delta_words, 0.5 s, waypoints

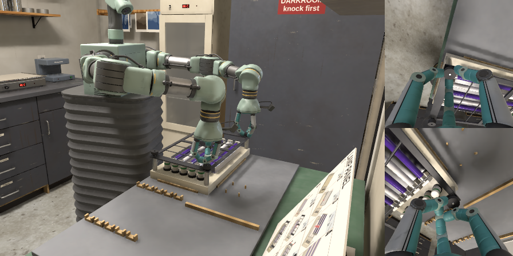R 51 399 871, -4 100 2, -13 1 -99, 16, tips 0 -9 143, -19 6 125, -9 -17 134. L 238 398 1191, 1 100 -2, 29 -2 -96, 18, tips 0 20 146, 9 -12 145, -14 -7 146. Base. Camera 1359, 1 30 95, 100 -2 0

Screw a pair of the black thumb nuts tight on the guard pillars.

R down 1 tipaway 0 open 11t500528484i499482498m531504484 L near 1 tipaway 0 open 8t498470481i479536472m539512470 B500500500
